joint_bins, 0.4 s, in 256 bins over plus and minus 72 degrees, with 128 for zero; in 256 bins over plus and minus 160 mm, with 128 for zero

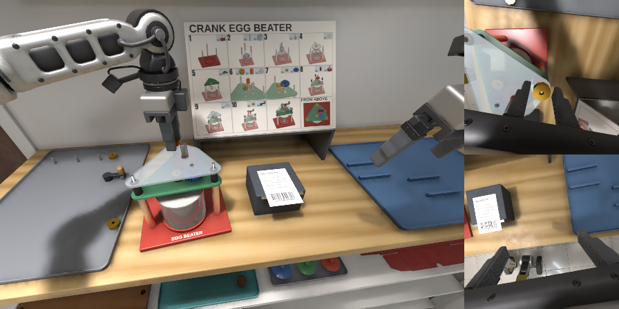R joints 109 78 -80 125 -82 95 38, 376 -300 227, 34 6 -94, 18 -98 0, 110. L joints 102 27 -90 80 -80 97 141, 505 123 176, 0 0 -100, 100 -3 0, 35. Torso joints 381. Base. Camera 127 -2 418, 80 -2 -60, -2 -100 0

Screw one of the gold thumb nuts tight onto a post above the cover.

128 128 128 128 128 128 128 255 129 128 126 128 129 127 150 82 128 128 128 128
